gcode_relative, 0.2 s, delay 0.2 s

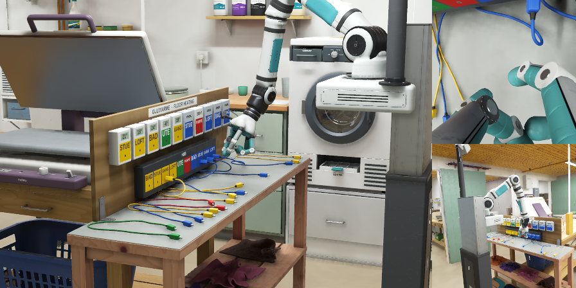R 534 -20 93, 36 45 -82, -74 -40 -55, 39, tips 0 28 100, 19 -6 147, 16 22 108, -16 22 108, -19 -6 146. Base. Camera -345 2207 562, 38 -91 -18, -92 -38 0

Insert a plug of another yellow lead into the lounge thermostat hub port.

G91 G1 X-14.8 Y11.0 Z2.5 A-0.9 B-0.4 C8.0 S38.6
